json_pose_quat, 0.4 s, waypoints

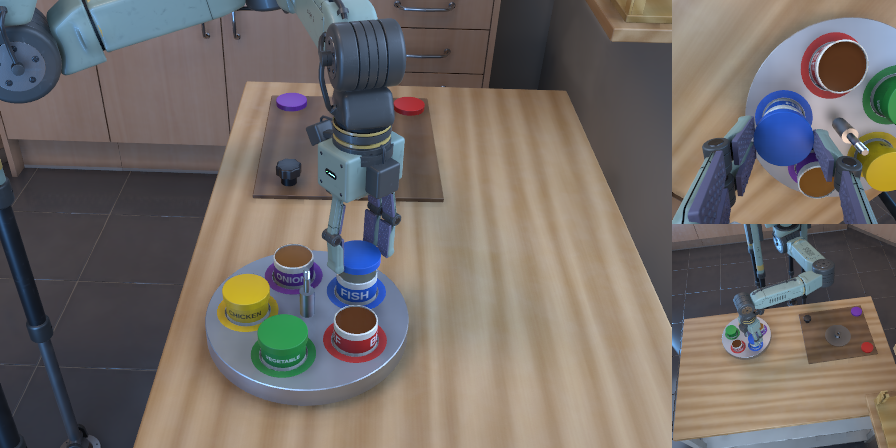R 634 -313 95, 0 0 -100, -87 -49 0, 54. Camera 478 -1016 659, 15 79 -59, 98 -17 1
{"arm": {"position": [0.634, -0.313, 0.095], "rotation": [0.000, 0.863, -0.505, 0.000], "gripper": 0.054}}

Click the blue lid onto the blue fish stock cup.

{"arm": {"position": [0.635, -0.312, 0.077], "gripper": 0.043}}
